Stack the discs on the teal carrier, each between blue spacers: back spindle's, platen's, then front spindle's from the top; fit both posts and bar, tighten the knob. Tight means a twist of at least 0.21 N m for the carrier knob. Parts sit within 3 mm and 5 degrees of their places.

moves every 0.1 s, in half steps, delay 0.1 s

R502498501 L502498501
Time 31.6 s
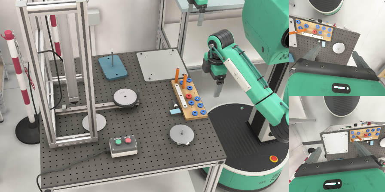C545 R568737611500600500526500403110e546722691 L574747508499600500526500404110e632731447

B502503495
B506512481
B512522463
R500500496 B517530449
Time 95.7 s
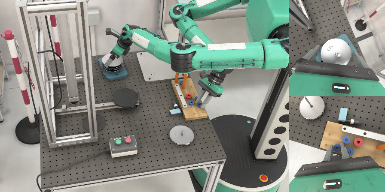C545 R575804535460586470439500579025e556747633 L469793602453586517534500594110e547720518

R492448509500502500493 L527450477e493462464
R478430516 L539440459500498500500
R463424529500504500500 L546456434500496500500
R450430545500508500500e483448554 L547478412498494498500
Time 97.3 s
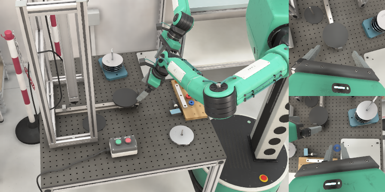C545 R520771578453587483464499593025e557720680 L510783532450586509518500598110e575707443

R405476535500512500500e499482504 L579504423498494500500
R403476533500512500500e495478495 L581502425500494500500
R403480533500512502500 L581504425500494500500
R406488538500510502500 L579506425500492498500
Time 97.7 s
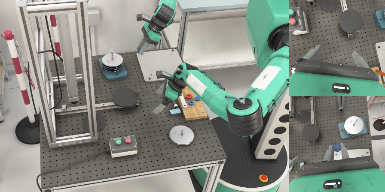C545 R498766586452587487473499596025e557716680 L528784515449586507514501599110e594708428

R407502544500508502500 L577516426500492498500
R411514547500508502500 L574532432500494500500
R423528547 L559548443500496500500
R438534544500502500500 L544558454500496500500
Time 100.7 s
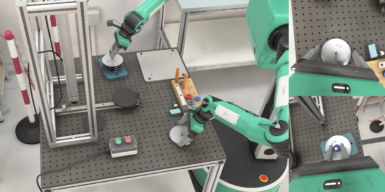C545 R470790602450586491479499598025e557728676 L548805493449586503507501600110e615714419

R502516502
hold
hold
hold
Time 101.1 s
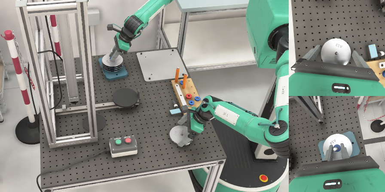C545 R470794602450586491479499598025e557729676 L548805493449586503507501600110e615714419

R504498503500502500514
R504498503500502500509
hold
L502496502
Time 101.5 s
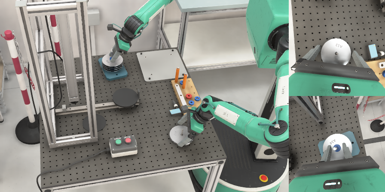C545 R470794602450586491480499598034e557729676 L548805493449586503507501600110e615714419

hold
hold
hold
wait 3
L502498500500500500493
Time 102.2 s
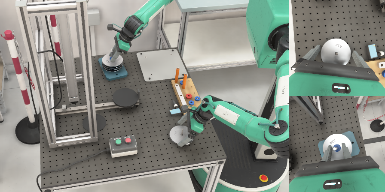C545 R470794602450586491480499598034e557729676 L548805493449586503507501600110e615714419

hold
L502498502500500500497
hold
L502498502500500500497
L502498500500500500497
L502498500500500500497
L502498502500500502497
L502498502500500502497
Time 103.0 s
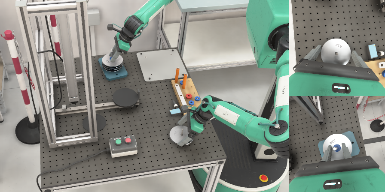C545 R470794602450586491480499598034e557729676 L548805493449586503507501600104e615714419

hold
hold
R507488504 L502486500500500500493
R516474503 L504472501
R527452506 L504448503500500500493
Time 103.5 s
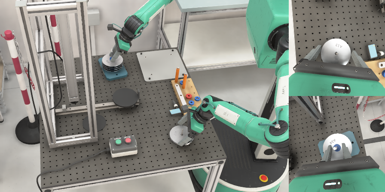C545 R470792602450586491480499598034e558728677 L548803493449586503507501600104e617713418

R540436502 L499426506
R553432489500498500500 L490410518498502500500
R567440473 L477408534
R578464461500496500500 L457424550500504500500
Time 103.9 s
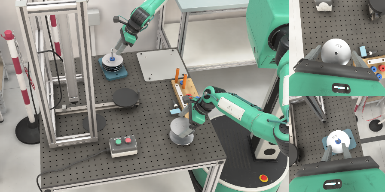C545 R482777599450586491479499598034e559722683 L546784496449586503508501600104e618709417

R588490451e500502500 L439446565500506500500e407476534
R591502447500496500500e496504491 L428468573500506500500e390478547
R591504447500494500500e493504484 L423480576500506500500e391484555
R593502448 L423486576500506502500e398486560
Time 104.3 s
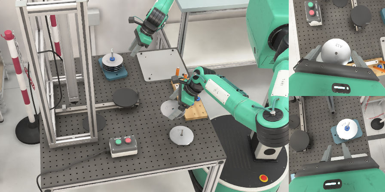C545 R499777589450586489477499597034e559722682 L533777509450586505512501599104e596704427

R594502450500496498500 L423486576500506502500e405490566
R595502448500494498500 L423484576500506502500e415490564
R593504448 L425486576500506500500
R591502447500496500500 L426486581502508500500
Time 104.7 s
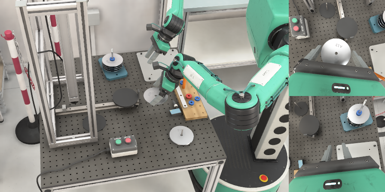C545 R519777577451586487473499596034e556725675 L515774526450586507516501599104e577702441

R592502450500494500500 L429486583502508502500
R592502450 L435486585500506502500
R593502448500496500500 L438486589500506502500
R593502448500494500500e486514432 L442486592500506502500
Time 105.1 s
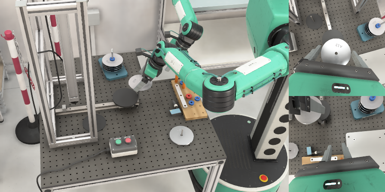C545 R539778566451586486470499595034e553729663 L500771545451586510521501598104e563702459

R593502448 L447486595500506500500e448498593
R590506449500496498500 L451486596500508500500e454498595
R588514449500494498500 L453486597502508502500e460504596
R581534454 L455488599502506502500e465508597
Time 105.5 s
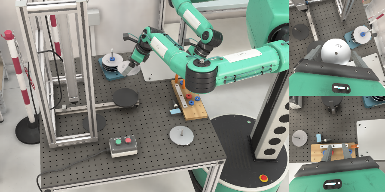C545 R559780554452586484467499594034e551733646 L488769566452587512526501596104e552701479

R569554461500498500500 L455486599500506502500e471508598
R548568473498498500500 L455486599500506500500e477510601
R528572485498498500500 L455490599500506500500e482514607
R513556495e506520499 L455506589500506502500e487522601
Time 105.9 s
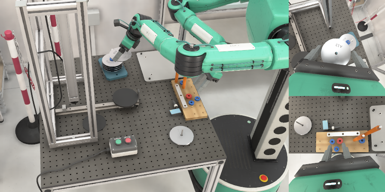C545 R572792546453586483465500594034e554743636 L477767588453587515531500595104e547703502

R504534499e507518506 L458520573502506502500e493530591
R502516500 L472524547502504502500
R502504500 L483518525
L494510507
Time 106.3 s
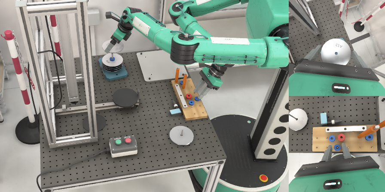C545 R573799546453586482464500593034e555746636 L469771602453587517534500594104e546708516

L500502500
hold
hold
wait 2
L504498499
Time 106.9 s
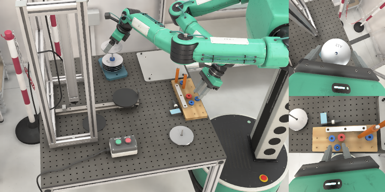C545 R573799546453586482464500593034e556746636 L469772603453586517534500594104e546708517

R500498498 L505498497
hold
hold
hold
hold
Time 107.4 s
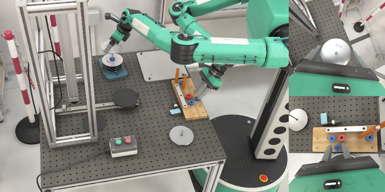C545 R573799545453586482464500593034e555746636 L469772602453586517534500594104e546708516

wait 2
R502508500 L504504501500502500500
R502518500 L504512501
R502520500 L502520500
R502516498 L502526500
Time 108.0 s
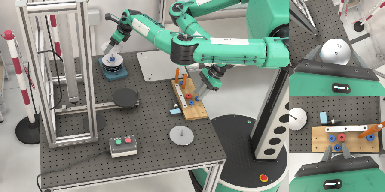C545 R573802545453586482464500593034e556747636 L469774602453586517535500594104e546710516

R502512498 L502542500
R502508500 L502554498
R502506500 L502552498
L502542498
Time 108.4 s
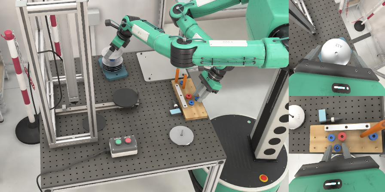C545 R573805545453586482464500593034e557749636 L469785602453587517535500594104e547716518

L502526498
R502498500 L504512501
L504504501
hold
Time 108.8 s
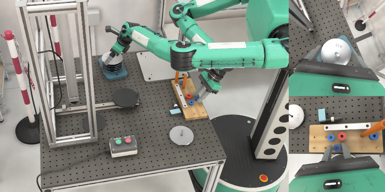C545 R573805545453586482464500593034e557749637 L469790603453586517535500594104e547719519

hold
R500498500500500500493 L502500498500500500514
hold
R502500500500500500495
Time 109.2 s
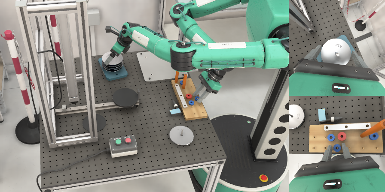C545 R573805545453586482464500593027e557749637 L469790602453586517535500594110e547719518

hold
hold
hold
R502486500500500500493 L509486498
R502470500 L516472491e497478483
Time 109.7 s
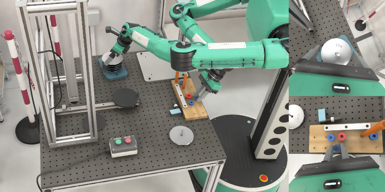C545 R573805545453586482464500593025e557748637 L469790602453586517535500594110e547719518

R502444500500500502493 L525454470
R502422500 L531444447
R499406504502500500500e473430494 L538444426
R490402510e467406501 L542452415
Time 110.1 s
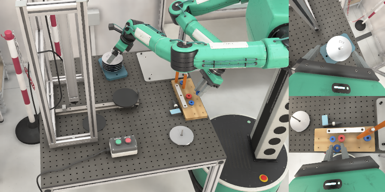C545 R573791546453586482464500593025e553739635 L475780594452586517535500594110e547710503

R467418530502502500500e476420538 L551468411500496498500
R444442552500504500500 L560488410498494498500
R429466565 L565502413498494500500
R422486572500504500500 L569510414500492500500e531494412
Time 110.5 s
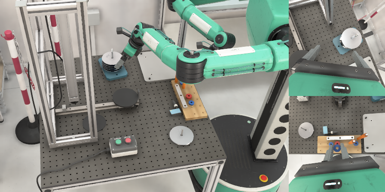C545 R563775554452586483466499594025e550726649 L486775574452586516532500595110e552705481

R422494572 L569512412500492498500
R422496570500504500500 L569512412498492498500
R419496567500506500500 L571512413498492500500
R417496564e523478576 L571512413500492500500
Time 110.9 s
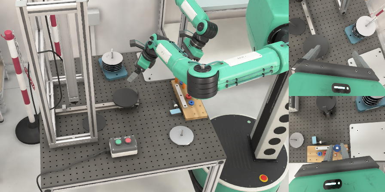C545 R545774569452587485469500595025e554722670 L501777555451586513526501596110e561704461

R414496560500504502500e525492566 L569514412500492500500
R410494557500504502500e525504554 L569514412498492500500
R408496550500504502500e520498543 L569512412498492498500
R405496546500504502500 L569512414500492498500
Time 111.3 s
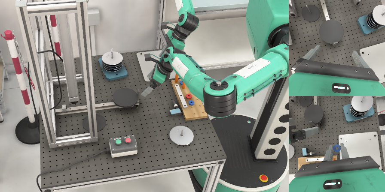C545 R525773582452586486472499596025e559721683 L516780536450586510520501598110e574706444

R402494539500504500500 L569512414500492500500
R401494533500504500500 L569512414498492500500
R400494530500506502500 L569512414498492500500
R400496530e494492491 L569514416500492500500
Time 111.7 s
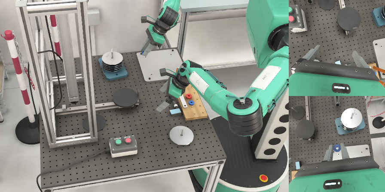C545 R503773590451587488475499597025e559720684 L531783516449586507514501599110e594708428

R400494530500504502500e490492481 L566524418500492500500
R402494529500504502500e487496475 L563538423500492500500
R410500528500504502500e487496475 L550552437500494500500
R421502528500504502500e489502475 L539562451
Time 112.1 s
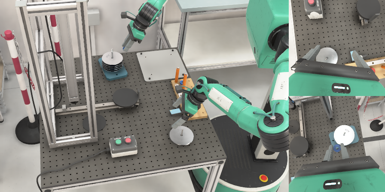C545 R481773597451586490478499597025e557718680 L544790499449586504509501600110e615711419

R444504523 L525550470498498500500
R468504516500502500500 L513532486
R488502510 L507514495
L504502499
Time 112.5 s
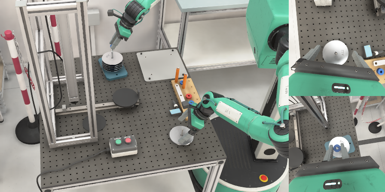C545 R469774602450586491480499598025e556718678 L549800493449586503508501600110e618713418

hold
R502498500 L502498502
hold
hold
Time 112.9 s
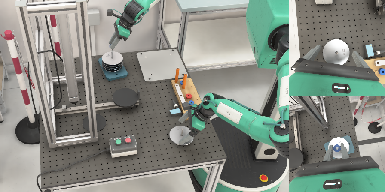C545 R469774601450586491480499598025e556719678 L549800492449586503507501600110e618713418

R504498503
L499496504
hold
hold
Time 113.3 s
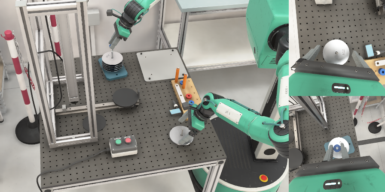C545 R469774602450586491480499598025e556719678 L548800493449586503507501600110e618713418

hold
hold
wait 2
R502504502 L502508502
R504514503 L504516503502498500500
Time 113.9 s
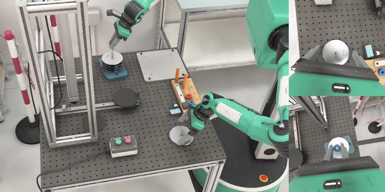C545 R469774602450586491480499598025e556719678 L548801493449586503507501600110e617713418

R504520503 L502518502
R502524502 L502516502
R502540500 L502512502
R502554500 L502506500
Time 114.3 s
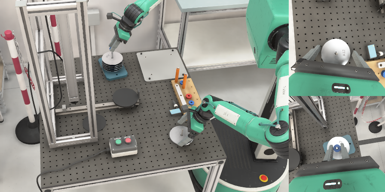C545 R470781602450586491480499598025e557722677 L548805493449586503507500600110e616714418

R502550502 L502502500
R504538503
R504522503 L504500503
R504514503
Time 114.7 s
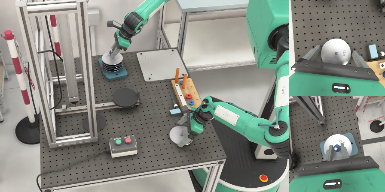C545 R470790602450586491480499598025e557727676 L548806493449586503507500600110e615715419

hold
R502500500
hold
hold
R502498502500500500514 L500498500500500500493
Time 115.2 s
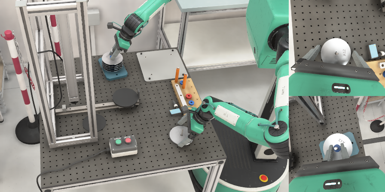C545 R470791602450586491480499598025e557727676 L548806493449586503507500600110e615715419

R502498502500500500509
L502498502500500500497
hold
L502498502500500500497
